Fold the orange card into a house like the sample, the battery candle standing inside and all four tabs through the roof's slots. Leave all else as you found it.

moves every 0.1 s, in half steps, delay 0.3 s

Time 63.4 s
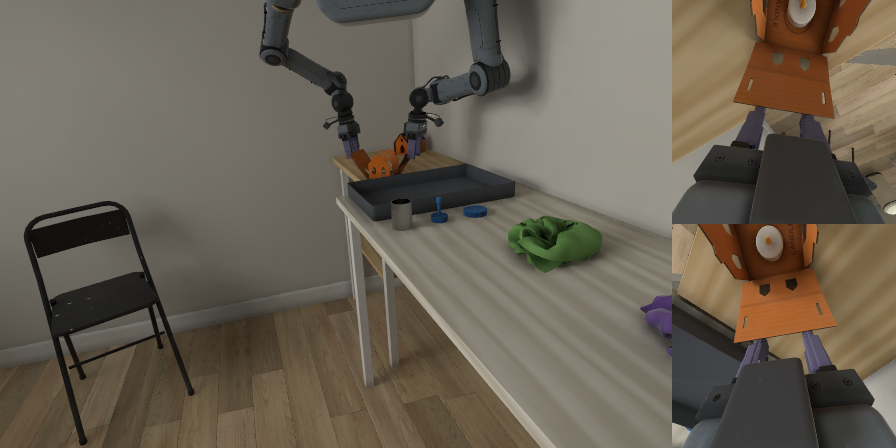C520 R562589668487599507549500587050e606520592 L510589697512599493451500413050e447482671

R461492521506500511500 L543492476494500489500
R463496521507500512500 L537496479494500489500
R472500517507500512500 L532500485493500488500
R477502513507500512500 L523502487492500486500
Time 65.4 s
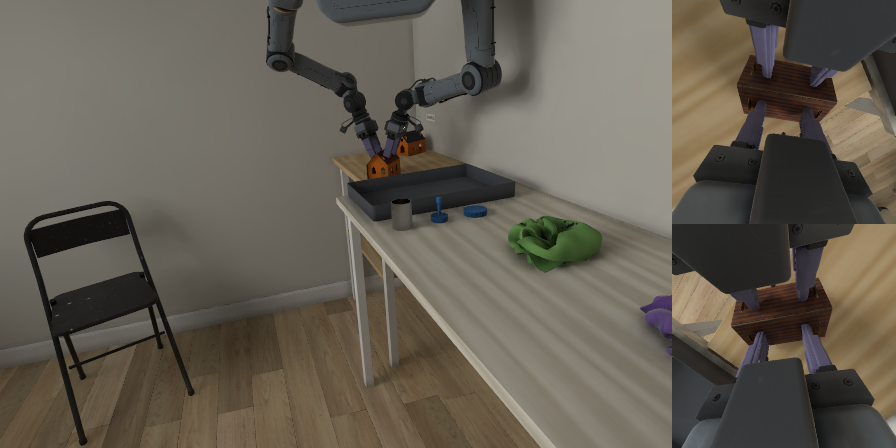C520 R542589679469593517549500587050e606520599 L530588685531593482451500413050e451487669

R499502498 L500502500
R503498498500500500540 L496498501500500500540
R512490493500500500540 L488490507500500500540
R523482487500500500540e503500478 L478482515500500500540
R533478481500500500540 L468476521500500500540
R538476477 L461476521500500500540
R541478478 L459478522500500500527
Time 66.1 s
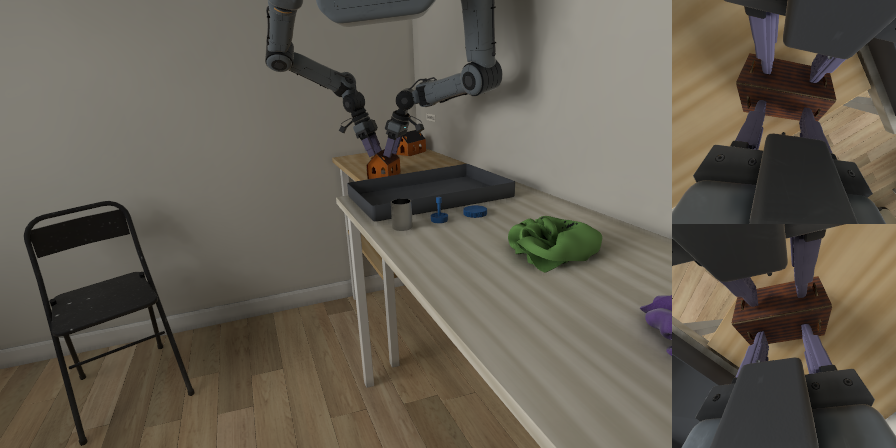C520 R544587678469593518549500587061e606520596 L528587686531593482451500413050e449486669

R539482479 L461482521
R529488485 L471486515
R518492491 L483492508
L492496506
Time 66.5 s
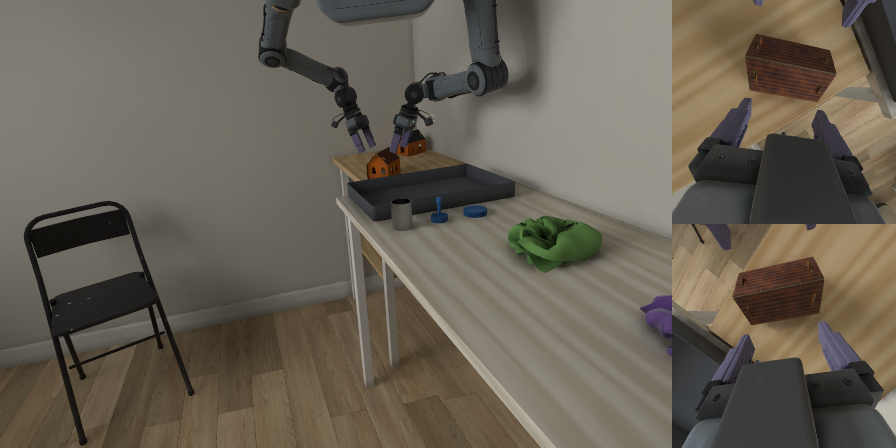C520 R552582673469593518549500587094e609520589 L520582691531593482451500413094e442482669

R502500499
L500500500
hold
hold
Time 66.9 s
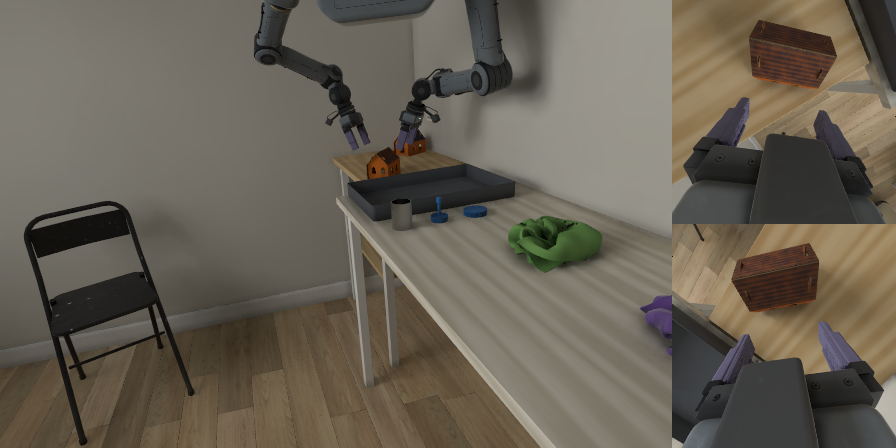C520 R556580671469593518549500587094e610520588 L516580693531593482451500413094e441481669

hold
hold
hold
hold
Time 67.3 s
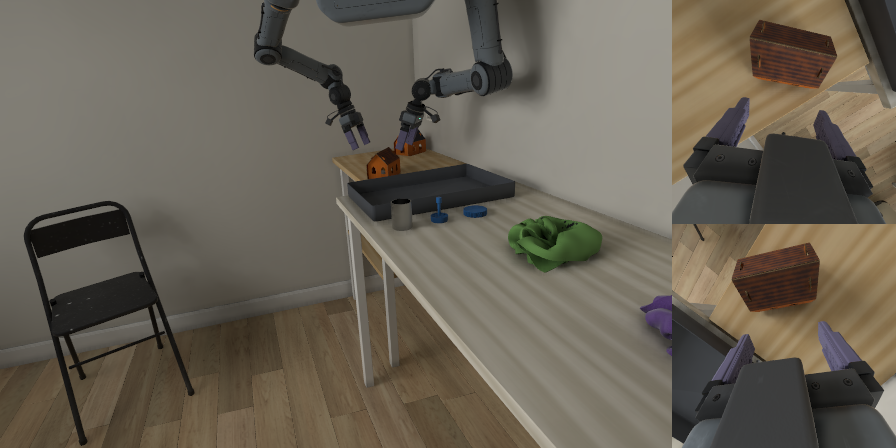C520 R556580671469593518549500587094e610520588 L517580693531593482451500413094e441481669

hold
hold
hold
hold
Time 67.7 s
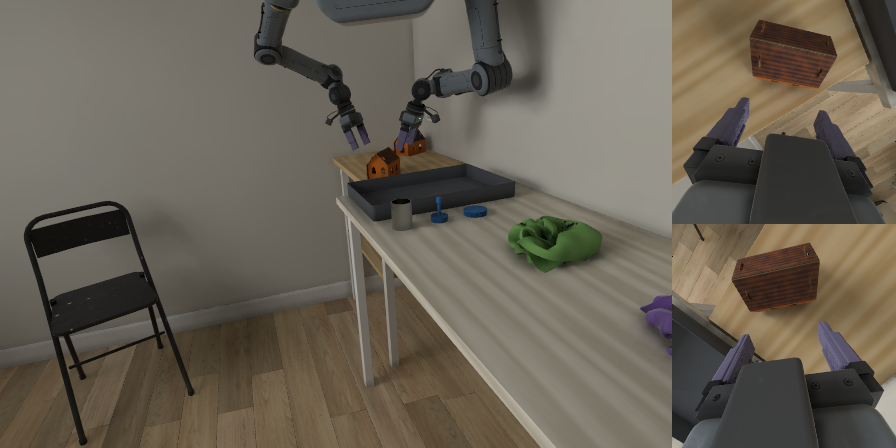C520 R556580671469593518549500587094e610520588 L517580693531593482451500413094e441481669

done
